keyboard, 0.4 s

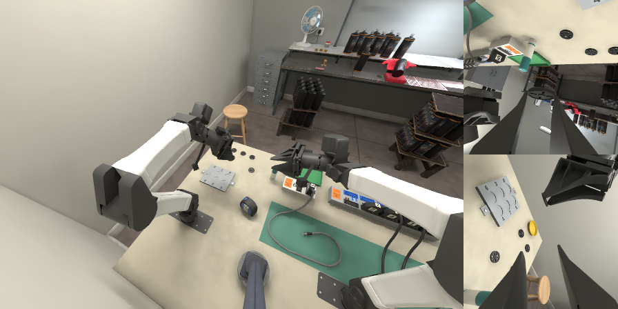R 156 442 362, -82 33 47, -23 -94 26, 39. L -8 471 423, 79 59 14, -27 13 95, 31. Camera 1445, 0 74 68, 100 0 0

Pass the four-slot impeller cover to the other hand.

R> a58 f1 w27 i4 q13 l4 L> d11 r4 s20 e13 l3 x3
